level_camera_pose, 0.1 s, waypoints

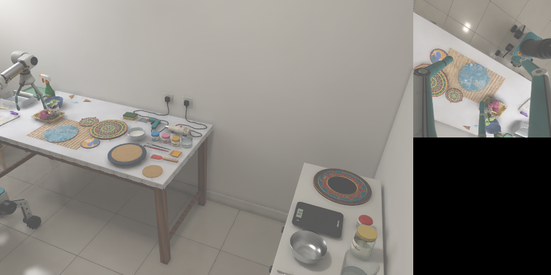R -1035 910 1832, 0 100 0, -92 0 39, 160, tips 0 -86 200, 75 43 200, -75 43 200. Base. Camera 1160, 1 52 85, 100 -1 0
R241727708500600500408500539160t500500500i500500500m500500500 B500500500

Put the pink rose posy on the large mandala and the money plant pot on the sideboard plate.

R235733720506600504401505514128t500518500i485492500m515492500
